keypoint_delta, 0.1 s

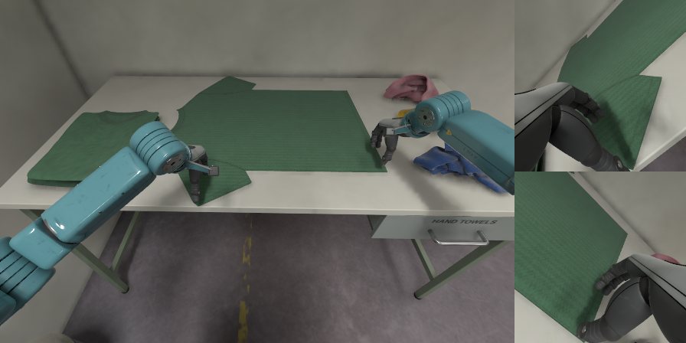R 351 453 518, 0 100 -1, 2 1 100, 57, tips 15 10 125, 21 82 125, 4 83 125. L -146 453 407, 0 100 0, -2 0 -100, 76, tips 15 9 124, 21 -82 125, 4 -83 125. Base. Head 0 46. Camera 1306, 0 72 70, 100 0 0

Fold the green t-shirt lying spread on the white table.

R501502502500500508500499495t500503500i500498500m500497500 L501502501500500514500500486t500486503i500506500m500503500 B500500500 E501500
